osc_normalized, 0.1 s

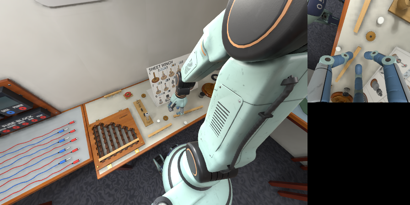R 248 -105 118, -6 2 -100, 99 -11 -6, 30, tips 0 -24 147, 20 11 147, -20 11 147. Base. Camera 34 176 693, 48 -27 -83, -48 -88 0

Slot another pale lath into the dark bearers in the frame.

[-0.013, -0.157, -0.057, -0.003, -0.021, -0.019, 0.57, 0.000, 0.000, 0.000, 0.000, 0.000, 0.000, 0.000, 0.000, 0.000, 0.000, 0.000, 0.000]
